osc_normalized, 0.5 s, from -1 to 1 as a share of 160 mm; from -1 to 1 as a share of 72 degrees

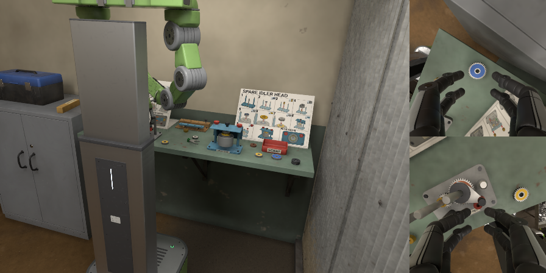R 303 99 90, 0 0 -100, -40 -92 0, 23, tips 18 -19 147, 18 20 147, -18 19 147, -18 -20 147. L 377 452 90, 0 0 -100, 87 50 0, 50, tips 18 33 146, 18 -33 146, -18 -32 146, -18 33 146. Base. Camera -1030 -613 626, 89 25 -37, 28 -96 4

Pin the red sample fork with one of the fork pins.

[0.026, -0.085, 0.032, 0.000, -0.001, 0.256, 0.63, 0.000, 0.000, 0.000, 0.000, 0.000, 0.000, 0.000, 0.000, 0.000, 0.000, 0.000, 0.000, 0.000, 0.000, 0.000, 0.000, 0.000, 0.000, 0.21, 0.000, 0.000, 0.000, 0.000, 0.000, 0.000, 0.000, 0.000, 0.000, 0.000, 0.000, 0.000, 0.000, 0.000, 0.000]
